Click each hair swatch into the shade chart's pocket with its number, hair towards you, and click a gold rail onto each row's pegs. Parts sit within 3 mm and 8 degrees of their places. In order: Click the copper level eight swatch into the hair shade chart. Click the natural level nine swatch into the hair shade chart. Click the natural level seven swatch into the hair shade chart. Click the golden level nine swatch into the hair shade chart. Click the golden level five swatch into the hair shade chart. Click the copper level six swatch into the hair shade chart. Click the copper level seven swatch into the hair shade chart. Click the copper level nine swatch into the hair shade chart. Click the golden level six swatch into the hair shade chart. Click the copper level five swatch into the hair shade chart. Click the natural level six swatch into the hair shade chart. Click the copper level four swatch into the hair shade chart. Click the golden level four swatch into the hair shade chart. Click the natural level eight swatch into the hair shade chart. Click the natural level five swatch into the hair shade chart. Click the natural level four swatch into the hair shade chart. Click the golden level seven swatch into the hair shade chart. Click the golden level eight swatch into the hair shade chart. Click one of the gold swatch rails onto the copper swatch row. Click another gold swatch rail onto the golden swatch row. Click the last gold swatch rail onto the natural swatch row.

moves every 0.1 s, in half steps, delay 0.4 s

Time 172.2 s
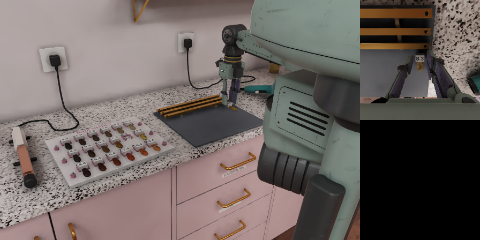C527 R550610513501600500585500552032e594559436

hold
R500500500
hold
hold
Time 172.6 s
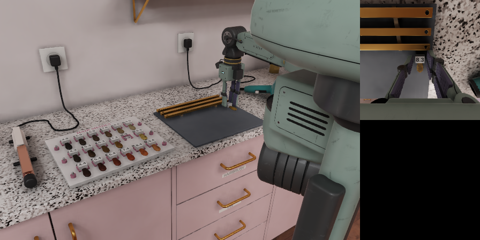C527 R550611513501600500585500552032e594559436

hold
hold
hold
R500484500
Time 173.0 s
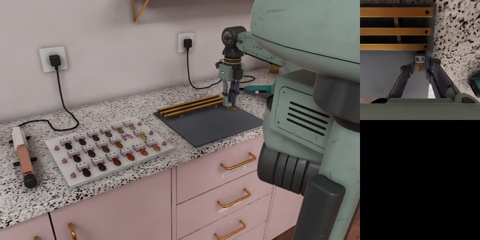C527 R550611513501600500585500552022e595559436

R497466497
R479454485
R455460470
R431470452500498500500
